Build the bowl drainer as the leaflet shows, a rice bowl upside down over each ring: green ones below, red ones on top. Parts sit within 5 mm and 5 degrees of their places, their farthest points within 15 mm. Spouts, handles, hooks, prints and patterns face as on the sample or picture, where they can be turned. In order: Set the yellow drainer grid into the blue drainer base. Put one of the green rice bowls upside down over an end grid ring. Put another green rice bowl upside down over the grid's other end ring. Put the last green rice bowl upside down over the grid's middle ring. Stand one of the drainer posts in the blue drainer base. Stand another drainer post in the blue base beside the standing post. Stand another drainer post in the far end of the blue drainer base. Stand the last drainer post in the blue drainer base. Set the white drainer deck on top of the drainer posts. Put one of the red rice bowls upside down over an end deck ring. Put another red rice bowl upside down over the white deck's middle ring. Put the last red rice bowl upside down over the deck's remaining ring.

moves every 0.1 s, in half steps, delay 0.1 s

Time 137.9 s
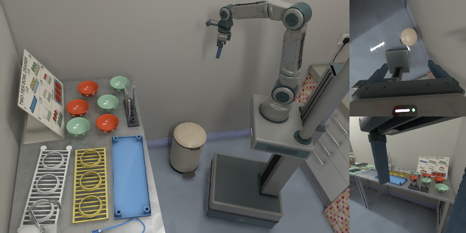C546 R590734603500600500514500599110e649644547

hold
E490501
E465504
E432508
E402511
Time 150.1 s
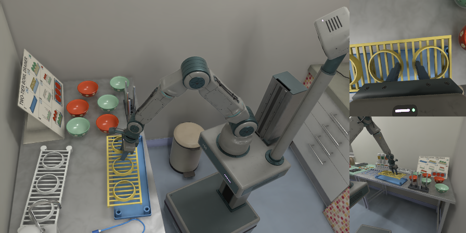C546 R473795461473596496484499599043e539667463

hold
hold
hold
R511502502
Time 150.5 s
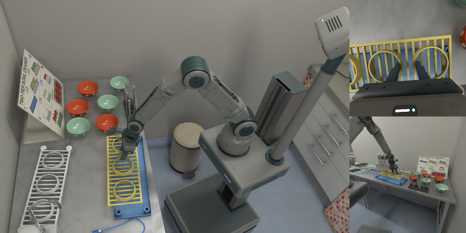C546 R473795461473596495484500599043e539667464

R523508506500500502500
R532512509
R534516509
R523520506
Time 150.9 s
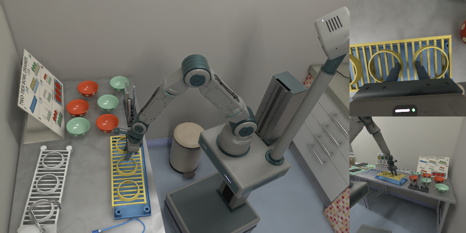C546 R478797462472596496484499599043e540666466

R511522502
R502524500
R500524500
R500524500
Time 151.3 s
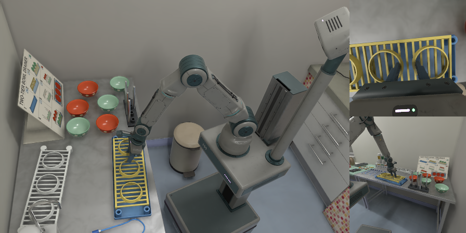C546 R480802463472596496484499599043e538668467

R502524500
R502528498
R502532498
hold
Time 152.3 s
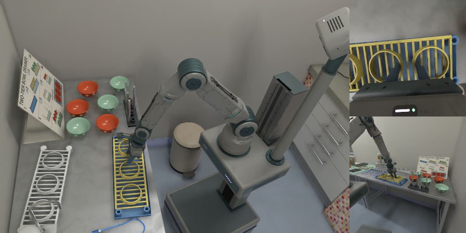C546 R480804463471596498484497599043e536670465

R502502500
R502488498493500497500
R502480498
R502480498
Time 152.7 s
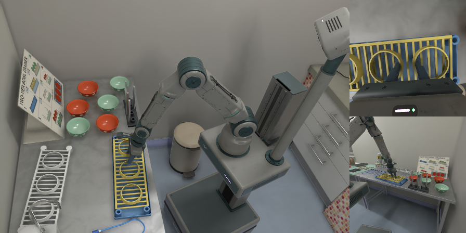C546 R480803463472596496483499599043e537669467

R501488496
hold
hold
hold
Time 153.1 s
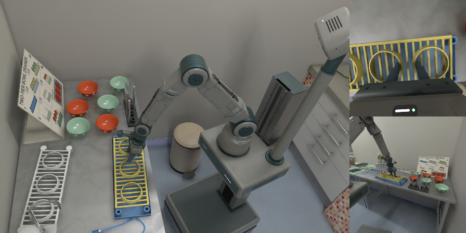C546 R480801463472596496484500599043e538668467

hold
hold
R500510500496500501500
R500518500
R500522502496500503500
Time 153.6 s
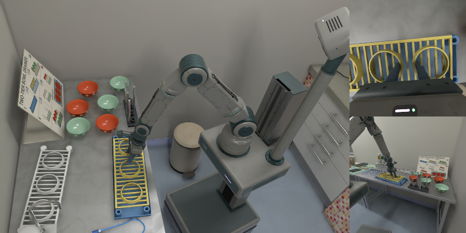C546 R480802462472596495483500599043e538668468

R502520500
R502518500498500500500
R500516498
R498510500
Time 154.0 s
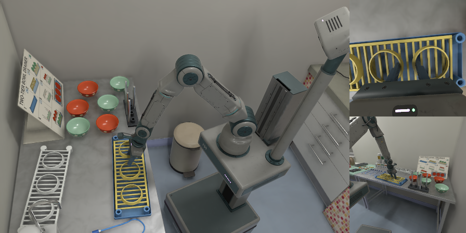C546 R480807463471596493483502599043e535671471

hold
hold
hold
hold
hold
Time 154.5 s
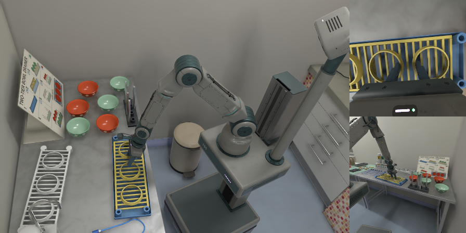C546 R480807463472596493483502599043e534672472

hold
R500502500
hold
R500502498
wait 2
R500504500500500500527
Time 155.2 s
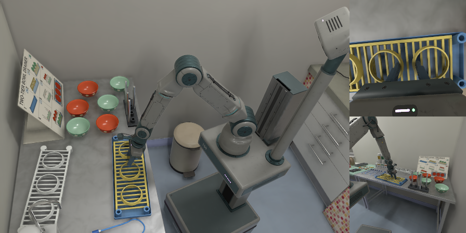C546 R480807463471596493483502599043e534672472

hold
hold
hold
hold
hold
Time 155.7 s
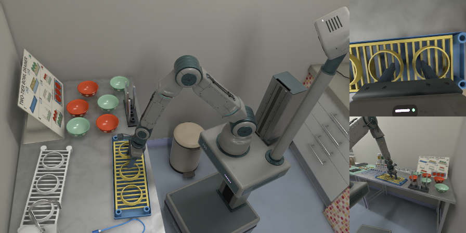C546 R480808463471596493483502599070e534672472

hold
hold
R500498500
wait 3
R500486500
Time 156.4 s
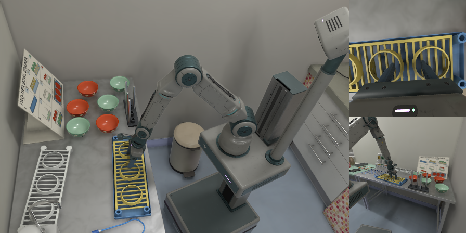C546 R480808463471596493483502599070e534672472

R500468500502498500500
R494450501506496499500
R484440501508492497540
R458444501516480497500
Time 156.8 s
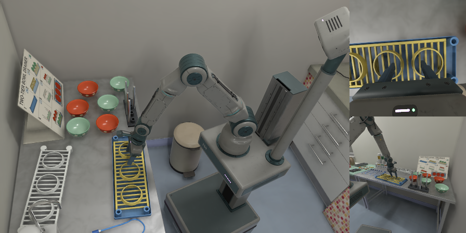C546 R479800463472596495481499598070e538668469

R432454503524466498500e504506439
R418470505530454499500
R414480510533448503500
R418488519537442506500
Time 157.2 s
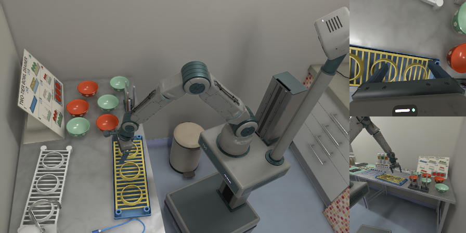C546 R465791464473596505455483588110e539668458

R421494527544440507500
R428500530550440506500
R434502533555440503500
R439506536561444498500
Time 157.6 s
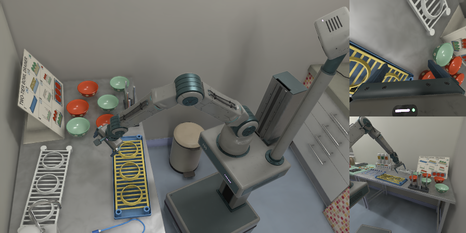C546 R450790469465591520427460556110e534676451

R442510540562448496500
R444512541565452491500
R445514545569454487500
R447518547570460485500
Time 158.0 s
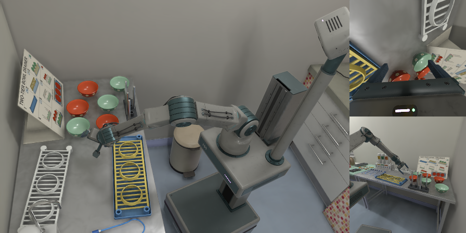C546 R436792478455576547413451495110e530690437

R447520549570464485500
R449522551570468483500
R453522550568474483500
R462520541559482486500
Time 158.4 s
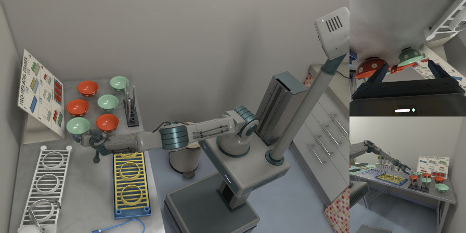C546 R424796489448552568415478452110e525713426

R473516531545488489500
R483512521527494494500
R492506513514496498500
R497502507506498499500
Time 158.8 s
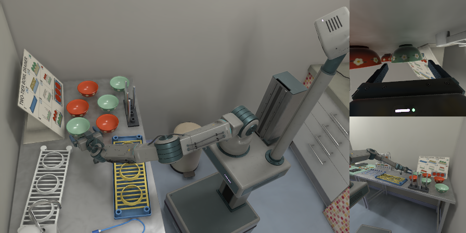C546 R419799494446535576418499442110e522732426

R500500502
hold
hold
hold
R497508507
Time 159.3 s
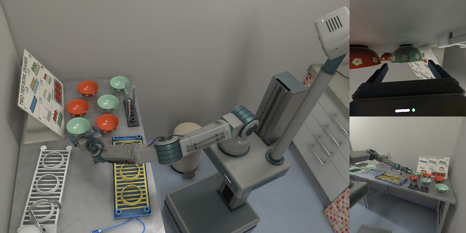C546 R419799495445534576419500442110e522733426

R492518515
R486528525
R482534529
R483530531
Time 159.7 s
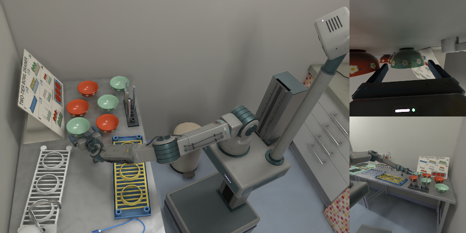C546 R417802498445534577419500442110e521737429

R482526529
R480518528
R480514528
R484504525
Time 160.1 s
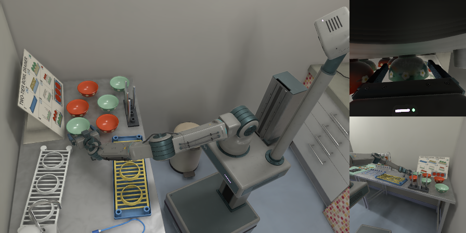C546 R412808505446534577418500442110e517743436

R487500520
hold
R499500504
hold
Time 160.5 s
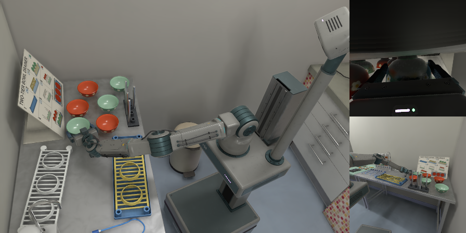C546 R410808508446534577419500442110e515744441

R500498500500500500460
R500500500500500500460
R500500500500500500490
R500500500500500500490
R500500500500500500490
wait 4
R500484500
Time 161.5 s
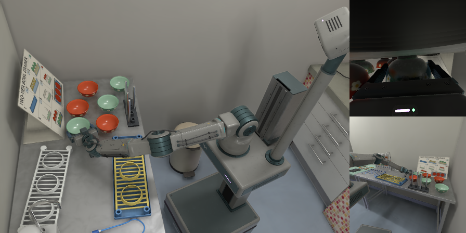C546 R410808508445534577419500442108e515744441

R502468498
R504450489494500503500
R509444480485498506500
R519450456469498511500
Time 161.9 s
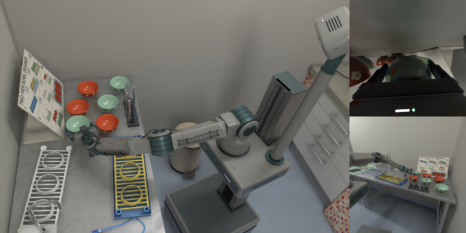C546 R410803508445535576419498442108e516739439

R532464434454498516500
R543478412440500520500
R551486403432502521500
R554488398430506517500
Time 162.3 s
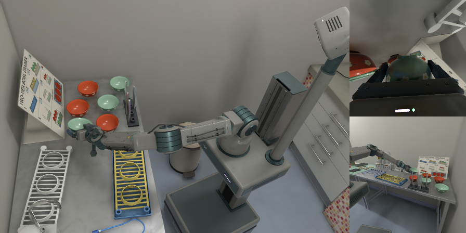C546 R417795494439551561421471445108e522720429

R554488398430510515500
R557488400430514515500
R559488401431516513500
R561486403431518511500
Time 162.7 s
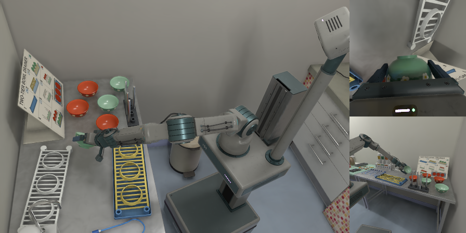C546 R428792472434567534425438475108e531699426

R561486403431520509500
R564488405430522507500
R566488406432522505500e527436540
R568490408432522505500e523444543
